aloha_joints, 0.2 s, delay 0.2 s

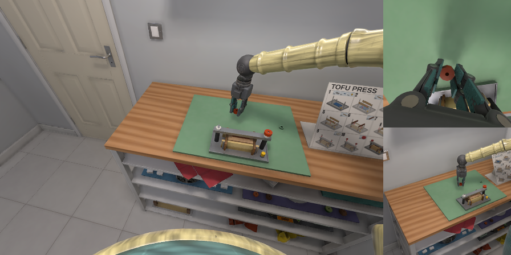R joints 118 31 46 90 -64 -63 -100, 831 -193 95, 1 0 -100, -60 -80 0, 28. Torso joints 649. Base. Camera 132 3 641, 71 3 -70, 5 -100 0
[2.053, 0.543, 0.799, 1.569, -1.117, -1.103, -1.744, 0.25, 0.649, 0.000, 0.000, 0.000]

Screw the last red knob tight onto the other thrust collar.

[2.083, 0.582, 0.883, 1.710, -1.173, -1.157, -2.204, 0.24, 0.649, 0.000, 0.000, 0.000]
